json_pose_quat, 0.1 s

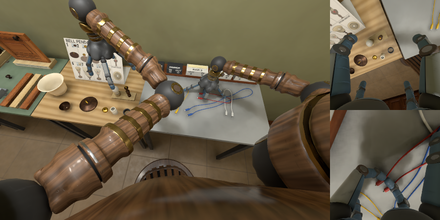R 598 -391 6, 1 2 -100, -92 38 0, 0, tips 0 -9 163, 143 0 160, 0 10 163, -140 0 163. L 657 166 287, 0 0 -100, 0 -100 0, 195, tips 0 110 179, 110 0 179, 0 -110 179, -110 0 179. Base. Camera 101 -16 800, 47 -8 -88, -18 -98 0
{"right": {"position": [0.598, -0.391, 0.006], "rotation": [0.009, -0.557, 0.831, 0.007], "gripper": 0.000, "thumb": [0.000, -0.009, 0.163], "index": [0.143, 0.000, 0.160], "middle": [0.000, 0.010, 0.163], "ring": [-0.140, 0.000, 0.163]}, "left": {"position": [0.657, 0.166, 0.287], "rotation": [0.001, -1.000, 0.000, 0.001], "gripper": 0.195, "thumb": [0.000, 0.110, 0.179], "index": [0.110, 0.000, 0.179], "middle": [0.000, -0.110, 0.179], "ring": [-0.110, 0.000, 0.179]}, "base": [0.000, 0.000, 0.000]}

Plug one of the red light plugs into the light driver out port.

{"right": {"position": [0.599, -0.391, 0.019], "rotation": [0.014, -0.557, 0.830, 0.010], "thumb": [0.000, -0.005, 0.161], "index": [0.135, 0.000, 0.166], "middle": [0.000, 0.004, 0.160], "ring": [-0.133, 0.000, 0.168]}, "left": {"position": [0.657, 0.165, 0.287]}}
